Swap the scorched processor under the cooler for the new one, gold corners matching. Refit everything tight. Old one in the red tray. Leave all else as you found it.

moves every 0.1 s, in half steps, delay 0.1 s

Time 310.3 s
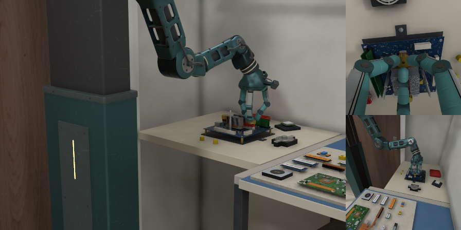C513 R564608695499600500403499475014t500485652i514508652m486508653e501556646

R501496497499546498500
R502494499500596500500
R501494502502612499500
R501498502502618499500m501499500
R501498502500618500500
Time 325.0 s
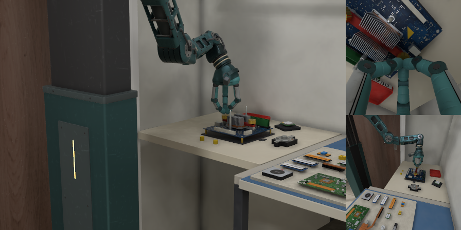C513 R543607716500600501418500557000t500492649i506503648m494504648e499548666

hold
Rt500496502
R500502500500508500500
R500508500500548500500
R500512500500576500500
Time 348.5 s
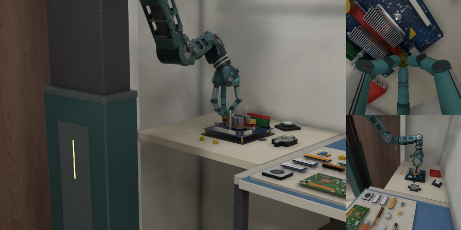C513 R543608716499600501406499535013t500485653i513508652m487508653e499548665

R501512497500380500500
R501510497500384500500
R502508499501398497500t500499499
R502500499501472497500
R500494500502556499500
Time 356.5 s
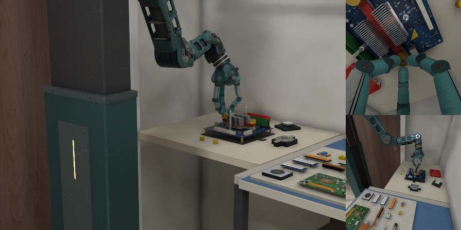C513 R543607716500600501409500542013t500485652i513508653m487508653e497551662

R503512501498596501500
R502510499498510501500
R499512498500426500500
R499512498500386500500t500499501
R499512498500378500500
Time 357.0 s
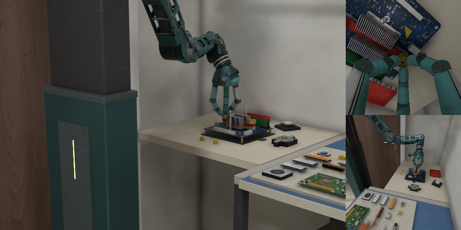C513 R543608716500600501416500555014t500485652i514508653m487508653e501546668

R499512498500378500500
R501512497500380500500i499500500
R502510499502384499500
R500506500501398497500
R500500500501472497500t500498502
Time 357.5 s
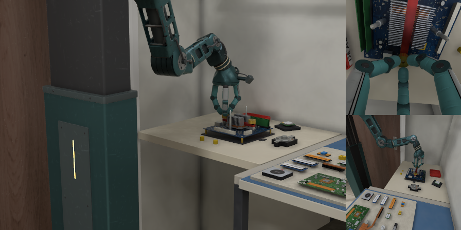C513 R543608716499600500412499452014t500485652i514508653m487508653e495555652

R502494499502558499500
R500492500502602499500
R501494502502614499500
R501498502500618500500t500501499
R501498502500616500500
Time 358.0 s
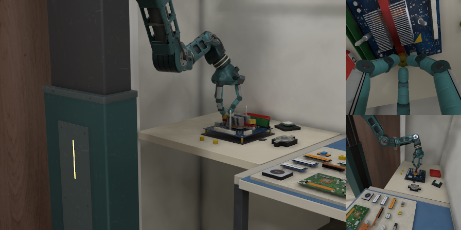C513 R543607716499600501401499514014t500483654i513508653m487508653e496553657

R501498502499578498500
R501500502499530498500
R500500500500506500500
hold
R500500500501502502500
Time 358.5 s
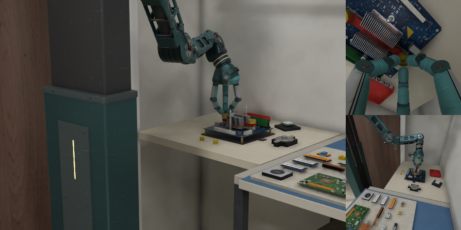C513 R543607716501600500418500557014t500485653i513508653m487508653e500547666

R500506500501538502500
R500512500500580500500
R501514502500532500500
R501512502498444501500
R499512498500394500500
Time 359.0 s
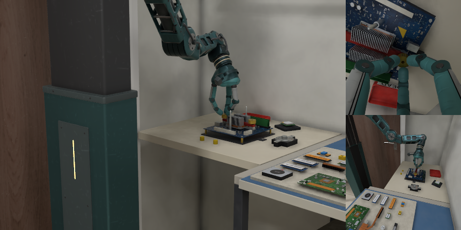C513 R543608716500600501433499574014t500485653i513508652m487508652e503543671

R501512497500382500500
R500512500500378500500
R500512500499378498500
R500510500501382497500
R498506501502388499500
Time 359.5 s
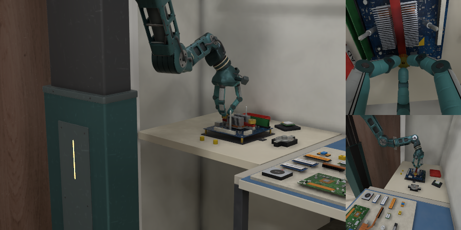C513 R543608716500600500403500476014t500485652i514508653m486508653e496554655

R500500500502446499500
R502494499500534500500
R500492500500592500500m502499499
R499494503499614498500m501499499
R499496503499618498500
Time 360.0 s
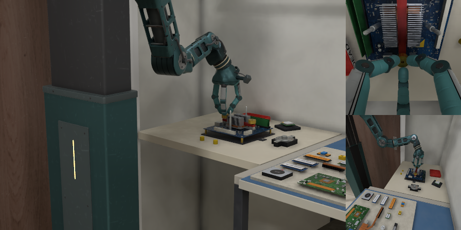C513 R543607715499600500401499485014t500484653i513508653m487508652e495555653

R501498502502618499500
R503502501500618500500m499500501
R503508503500618500500
R503512501500564500500
R500512500498470501500
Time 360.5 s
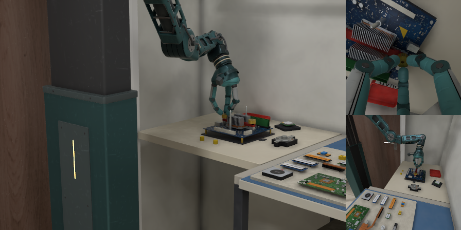C513 R543608716500600501439499579014t500485653i513508653m487508653e502544670

R499512498500406500500
R499512496500382500500
R500512500500378500500
R501512502500378500500m501499499
R500510500502380499500
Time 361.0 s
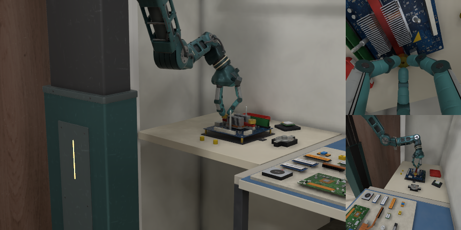C513 R543608716499600500400499505014t500486652i513508653m486508653e497551660

R497508499502384499500
R500504500501414497500t500498501
R502496499501480497500
R501492502502534499500
R499492503502556499500
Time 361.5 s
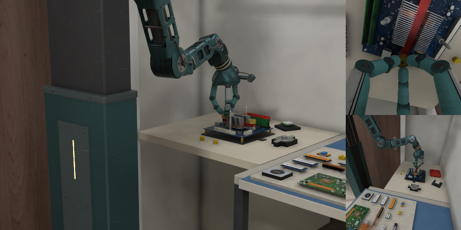C513 R543607715500600500415500447014t500485652i513508653m487508652e495556650

R500496500502550499500
R500498500502526499500
R501500502500508500500
hold
R500500500
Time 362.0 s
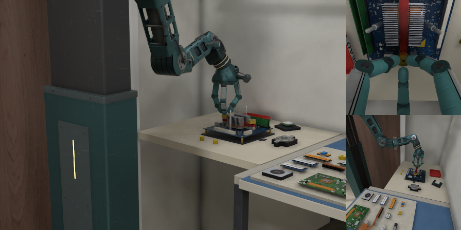C513 R543607716500600501404500474014t500484653i513508653m487508652e495555653

R500498500t500496500i504502500m496502500
R500492500500502500500t500490500i509505500m491505500
R500494500i509505500
R499508498
R499522498
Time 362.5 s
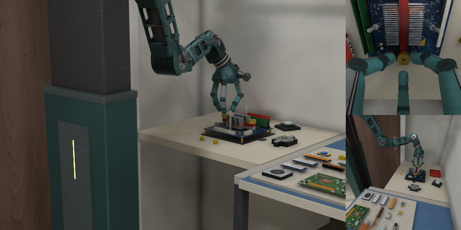C513 R543606716500600501403500475031t500475653i521512652m479512652e495555653

R500524500
R500516500
R500508500
hold
hold
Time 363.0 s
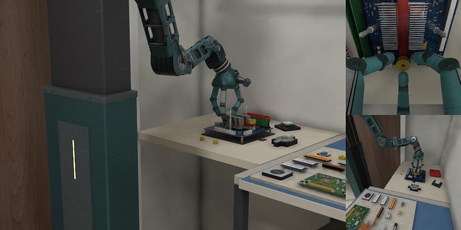C513 R543610716500600500403500475034t500474653i522513653m478513652e495555653

Rt500502500i498499500m501499500
Rt500508500i493496500m506497500
Rt500509500i492496500m507496500
Rt500504498i494497498m505497498
Rt500509496i489494494m511494495
Rt500514493i483490490m517490491
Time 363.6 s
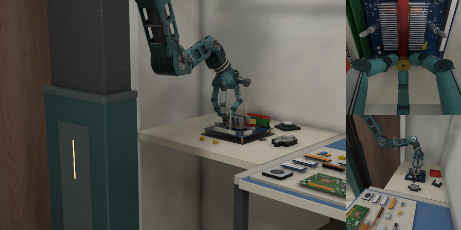C513 R543610716500600500403500475021t500481652i517510652m483510652e495555653

Rt500514493i483490490m517490491
Rt500512494i484491491m514492492
Rt500509496i489493494m510494495
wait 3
R500496500
R500494500
R500492500
Rt500511495i487492493m512493493
R500490500t500512494i485490491m514491491
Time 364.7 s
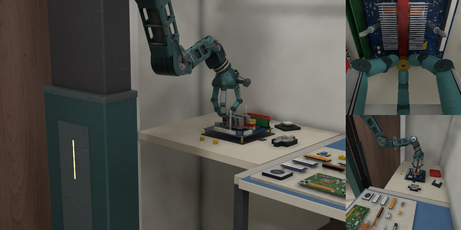C513 R543610716500600500403500475019t500482652i516509652m485509652e495555653

R499492498t500509496i489492494m510494495
R497488499i489492494
R492486496i489492494
R469490483i489492494
R442498467i489492494
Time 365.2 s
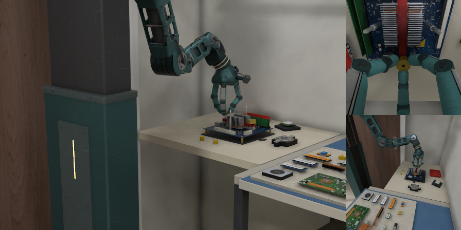C513 R543607715500600501403500475019t500482652i516509652m485509651e494555653

R419510454i489492494
R408524447i489492494
R405536446t500511495i487491493m512492493
R413542449498502501500t500512494i486490491m514491492
R437548464t500509496i489492494m510494495
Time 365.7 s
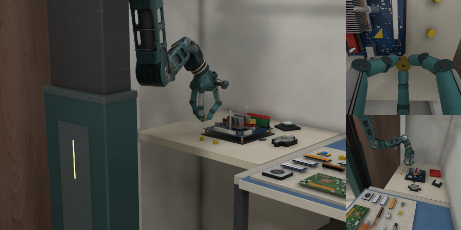C513 R524610705501600501403501475019t500482652i516509652m485509651e483561636

R463548479i489492494
R484538491i490492494m510494495
R495528498i490492494m510493495
Ri490492494m510493495
R500504500i490491494m510493495
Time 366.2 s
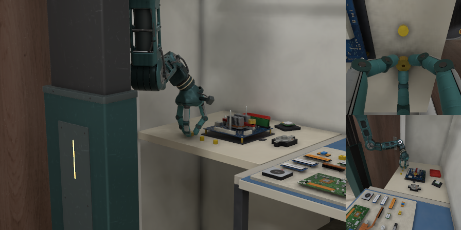C513 R512622698500600500403500475019t500482652i516509652m485509651e480562629

Ri490491494m510493494
Ri490491494m510493494
Rt500507497i492493496m507495496
Rt500502499i497498499m502498499
R501502502t500499500i501500500m499500500
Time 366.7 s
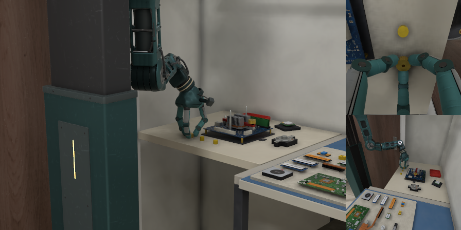C513 R512623698500600500403500475019t500482652i516509652m485509651e480562629

Rt500499500m499501500
Rt500498500i501501500m499501500
Rt500498500i502501500m498501500
Rt500496500i504502500m497502500
Rt500496500
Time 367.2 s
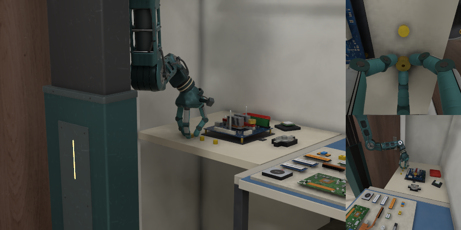C513 R512623698500600500403500475023t500480652i517510652m483510652e480562629

Rt500496500i504502500
R500494500t500497500i503502500m498501500
R504476499t500497500i503502500
R514458497500508500500t500499501i501500501m498501501
R542446498500524500500
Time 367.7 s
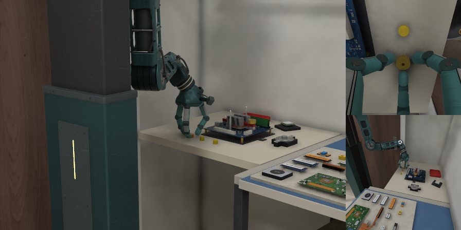C513 R512621698500600500403500475034t500474652i522513652m479512652e480562629

R571438497500540500500
R590436497500552500500
R600436495500558500500
R604436494498560501500
R604436494498560501500
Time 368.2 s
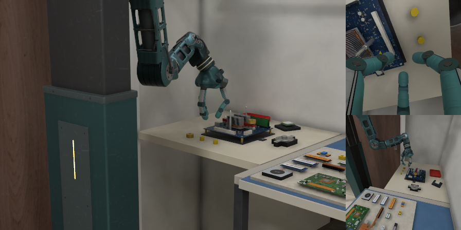C513 R531604697500600501401500514035t500474653i522513653m478513653e487560640

R606440495499562498500
R604458494499560498500
R591502494497552499500
R570546495497542499500
R537570498499522498500
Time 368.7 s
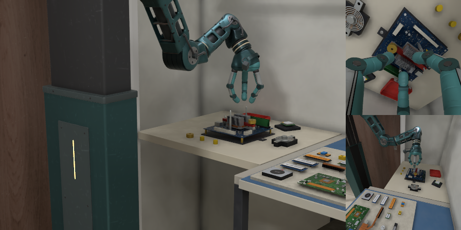C513 R559593695499600500423500564035t500474653i522513653m478513653e505551656

R511574501
R498560501
R496538499
R497518499
hold
